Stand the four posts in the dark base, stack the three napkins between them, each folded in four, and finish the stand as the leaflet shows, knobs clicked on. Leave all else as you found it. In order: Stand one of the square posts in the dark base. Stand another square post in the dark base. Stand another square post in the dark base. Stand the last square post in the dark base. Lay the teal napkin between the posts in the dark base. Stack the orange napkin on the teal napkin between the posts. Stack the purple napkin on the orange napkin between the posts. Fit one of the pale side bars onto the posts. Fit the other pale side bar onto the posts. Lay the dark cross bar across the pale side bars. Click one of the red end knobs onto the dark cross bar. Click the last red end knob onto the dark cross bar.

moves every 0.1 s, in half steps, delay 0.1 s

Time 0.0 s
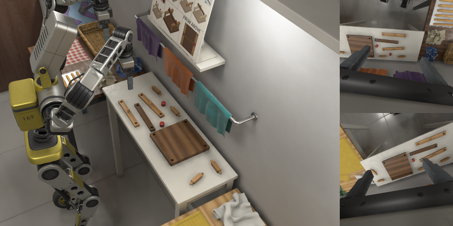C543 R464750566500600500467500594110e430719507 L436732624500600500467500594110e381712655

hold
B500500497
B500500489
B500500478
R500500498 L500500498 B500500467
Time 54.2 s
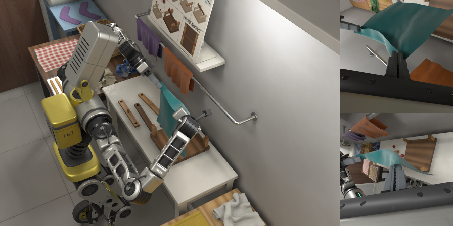C543 R525768528500559580567560456001e480778447 L500767572567560456499560580002e440756661

R500550514497500504500 L502550514499500504500
R502550512 L502552514499500504500
R503548508 L503550510497500504500
R501542506500502502500 L503546508
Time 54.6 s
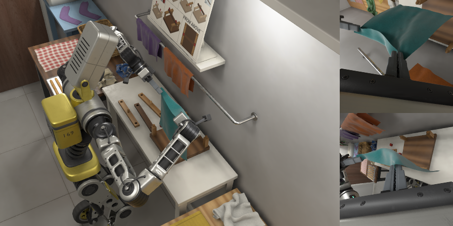C543 R525778531498561580566561455001e478778445 L501778576565561455498561580002e439763665

R501532504 L503536505
R502524502498500502500 L504526503500500502500
R502514500 L502516500
hold
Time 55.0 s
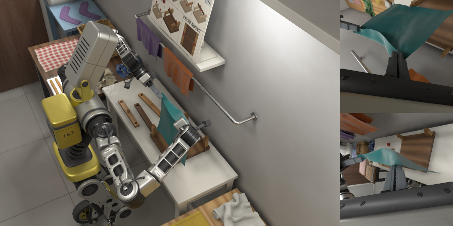C543 R525786532498561579565561455001e476778444 L501786577564562454497561579002e439768667

hold
hold
hold
hold
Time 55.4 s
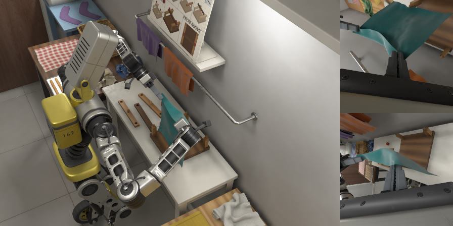C543 R526787532498561579565561454001e476778444 L501787577564562454497561579002e439768667

hold
hold
hold
hold
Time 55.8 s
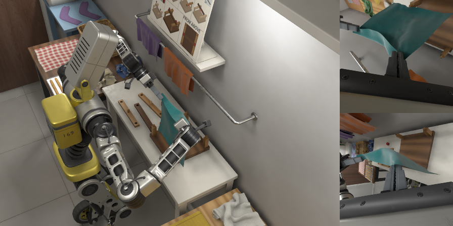C543 R526786532498561579565561454001e476778444 L501787577564562454497561579002e439768667

hold
hold
R500506500 L500506502
R502512500e500506498 L499512504
R504518499e498508500 L499518506e493504507
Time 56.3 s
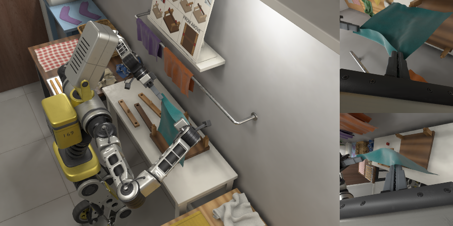C543 R526787532498561579565561455001e476778444 L501787577564562454497561579002e439769667

R504522499 L501522508500500498500
R506526501 L503526510
R508530503500500502500 L505530511
R510530503 L506530511
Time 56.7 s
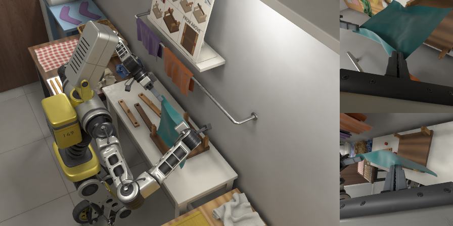C543 R527792532498561579565561455001e475779444 L501792579565561455498561579002e437771669

R510528503 L507530509
R512528504 L507528509
R512528504 L511528510
R515526506 L513526510
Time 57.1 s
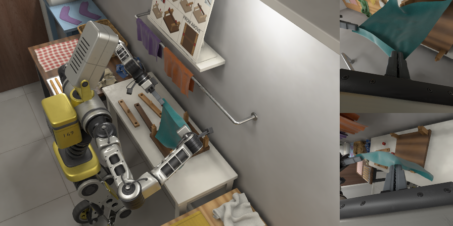C543 R529798533497561579564562455001e476779444 L503798581565561454498561579002e436776670

R517526507 L515526510
R517526507 L517524510
R517524509 L517524509
R519524511 L517524509
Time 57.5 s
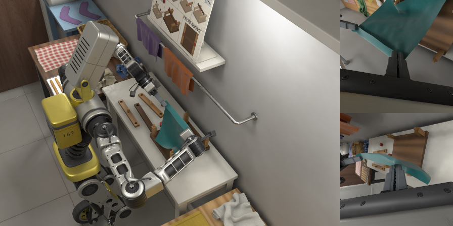C543 R532804534497561579565562455001e478779446 L506804583565561454498561579002e436779670

R519524509 L519524511
R519522509 L519522511
R519520511 L521522511
R521522511 L519522511
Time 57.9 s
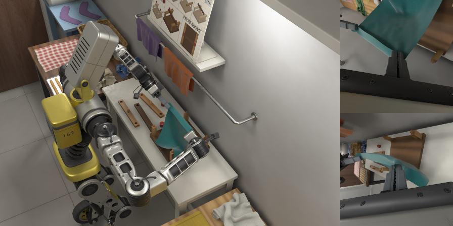C543 R536809536497561579565562455001e482779448 L510809585565561454498561579002e436783670

R521522511 L521520511e500506500
R521520511 L521520511e500504500
R521520511 L521522511e502504498
R521522511 L520522513e503512496
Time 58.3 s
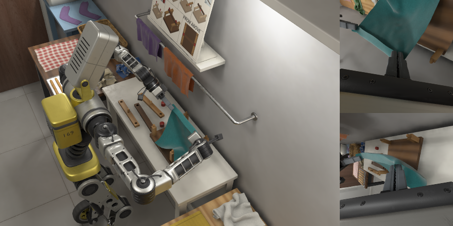C543 R541813539497561579565561455001e486779450 L515813587565561454498561579002e436784670

R521520511 L520520513e503512496
R521520511 L521520511e500508500
R521522511 L521520511
R521522511 L521520511
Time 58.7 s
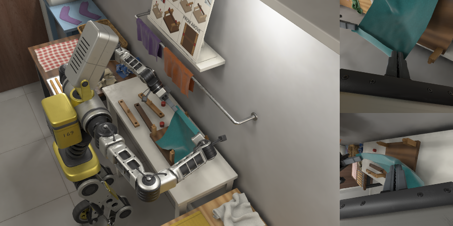C543 R545818541497561579565561455001e490780453 L519818590565561454498561579002e436787669

R521522511 L520522513
R521522511 L521522511
R521522511 L519522511
R521520511 L519522511
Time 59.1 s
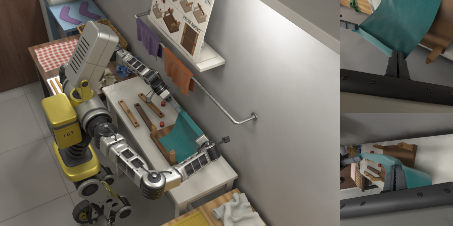C543 R550823544497561579565562455001e495781456 L524823592565561454498561579002e437789668

R519520511 L520522513
R519522511 L521522511
R521522511 L519520511
R521520511 L519520511
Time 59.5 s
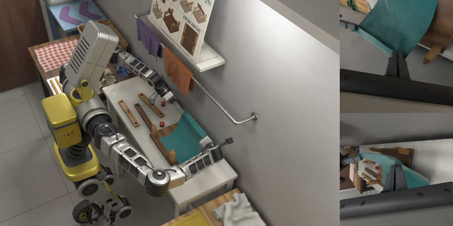C543 R554828546497561579565562455001e498783460 L528828595565561454498561579002e438791667

R521520511 L521520511
R519520509 L519520511
R517518509 L515518510
R511514508e512498514 L511514508
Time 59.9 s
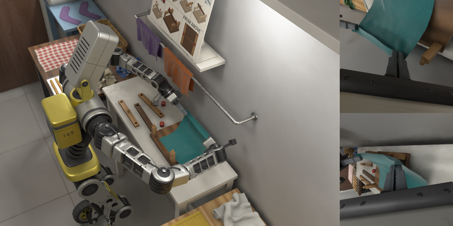C543 R559832548497561579564562455001e502785464 L532832597565561454498561579002e440793666

R509510505 L509510505
hold
hold
L500500500
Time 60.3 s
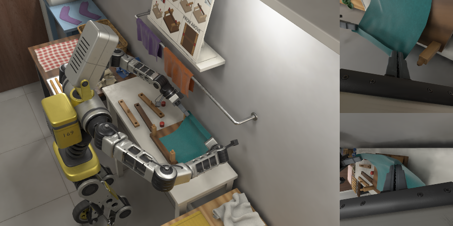C543 R561834550497561579565561455001e504785467 L534834598565561454498561579002e440794665

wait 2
R500498500 L500498500
R502496500 L500494500
R502494500 L502490500
R502492500 L504488503
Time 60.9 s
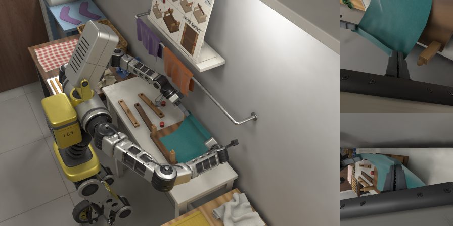C543 R561834550497561579565561455001e504785467 L534834598565561454498561579002e440794665

R502490500 L504486503
R504490501 L502484500
R504490501 L502484500
R504492503 L504486501
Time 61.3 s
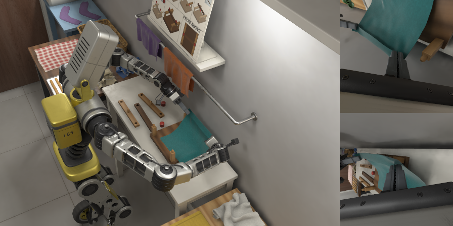C543 R561832550497561579564561455001e504784467 L535831598565561455498561579002e441792665

R502494502 L504490503
R500496500 L502492502
R500496500 Le500492502
hold
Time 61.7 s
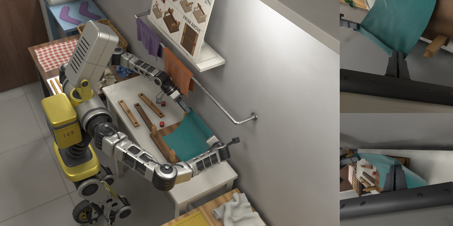C543 R562831550497561579565561455001e504784467 L536829598565561455498561579002e441791665

hold
hold
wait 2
R498506500 L496504497
R496510497 L492510497
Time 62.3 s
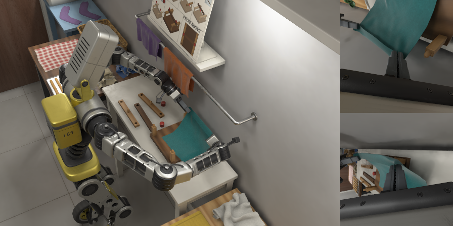C543 R562830550497561579565561455001e504784467 L536828598565561455498561579002e441791665

R495514495500502502500 L489516494500500502500
R493516495 L485520492
R489518492498500502500 L481522489497500504500
R487518492497500504500 L479520489497500506500
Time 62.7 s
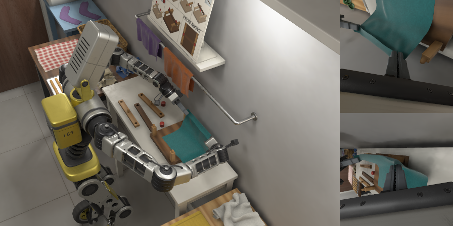C543 R560834549497561579564562454001e504784466 L533832597564562454497561579002e440792665

R485518490497500508500 L477516489497500508500
R482516487494500511500 L474514486495500509500
R478514487492500513500 L472512484492500513500
R476512484492500513500 L472510484492500515500
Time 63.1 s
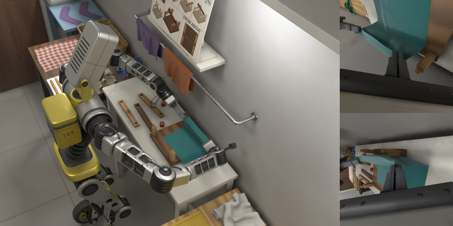C543 R556837547493564577560564452001e503785465 L528836594560564452493564577002e439794666

R476510482492500513500 L470508484492500515500e497496504
R474510482492500513500 L470508482494500513500e497496504
R474512482492500515500 L470508484494500513500e498500502
R474512482492502515500 L470510484492500515500e498506500
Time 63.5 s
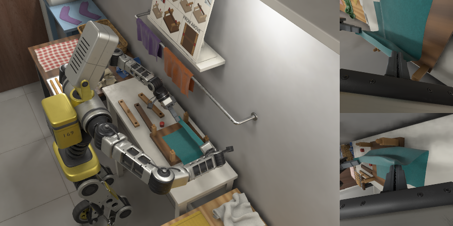C543 R551840543486567573553567448001e501784463 L521837590553567449486567573002e438794666

R476514482492500515500 L472512484491500517500e498502502
R476516482492500515500 L472514482491500517500
R474518484490500517500 L472514482490500517500
R474520482489500519500 L472516484490500517500
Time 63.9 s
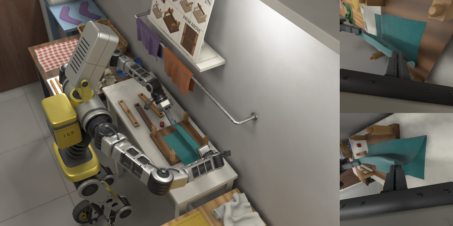C543 R545843540479569569545570444001e500784462 L515840586545570444478569569002e438795666

R476520484490500517500 L474516486491500517500
R478520485491500517500 L474518486491500517500
R480522485492500515500 L476520486491500517500
R482522487492500515500 L477520489492500515500
